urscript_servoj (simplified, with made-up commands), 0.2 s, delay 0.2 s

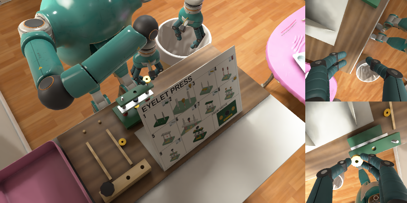R joints 127 42 -63 105 105 -102 -156, 415 9 192, 1 0 -100, -34 -94 0, 20, tips 0 -19 145, 12 17 146, -12 19 147. L joints 143 92 -84 129 -60 94 -90, 374 232 214, 0 0 -100, -93 -37 0, 46, tips 0 32 145, 12 -31 146, -12 -31 146. Torso joints 343. Base. Camera 834 -287 900, -40 31 -86, 60 80 1
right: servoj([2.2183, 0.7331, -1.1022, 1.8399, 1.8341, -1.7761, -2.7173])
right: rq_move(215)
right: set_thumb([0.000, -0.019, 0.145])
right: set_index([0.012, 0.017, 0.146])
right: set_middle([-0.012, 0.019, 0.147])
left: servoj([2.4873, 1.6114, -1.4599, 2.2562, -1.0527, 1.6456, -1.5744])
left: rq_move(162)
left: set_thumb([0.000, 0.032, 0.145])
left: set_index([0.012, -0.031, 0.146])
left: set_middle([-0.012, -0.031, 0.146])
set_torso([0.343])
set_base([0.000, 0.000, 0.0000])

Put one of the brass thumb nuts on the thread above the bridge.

right: servoj([2.2018, 0.7340, -1.1086, 1.8547, 1.8192, -1.7655, -2.7114])
right: rq_move(245)
right: set_thumb([0.000, -0.006, 0.140])
right: set_index([0.012, 0.009, 0.144])
right: set_middle([-0.012, 0.009, 0.143])
left: set_thumb([0.000, 0.031, 0.145])
